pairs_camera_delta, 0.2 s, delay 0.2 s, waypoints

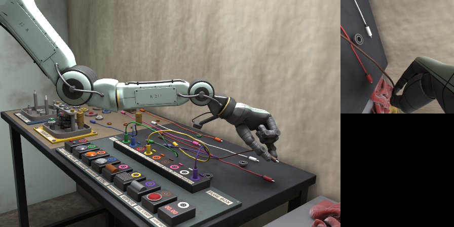R 279 113 1012, 46 84 -30, 79 -23 57, 0, tips 18 42 149, 21 70 151, 8 53 81, -13 50 71. Base. Camera 476, 2 -96 -27

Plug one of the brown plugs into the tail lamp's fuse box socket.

position x=-12 y=-79 z=-49 rotation rx=+12.6 ry=+6.8 rz=+4.5 thumb thumb_x=+1 thumb_y=+11 thumb_z=-3 index index_x=+1 index_y=-10 index_z=-3 middle middle_x=+0 middle_y=+1 middle_z=-3 ring ring_x=+0 ring_y=+1 ring_z=-3 | base forward=+0 left=+0 turn_left=+0.0
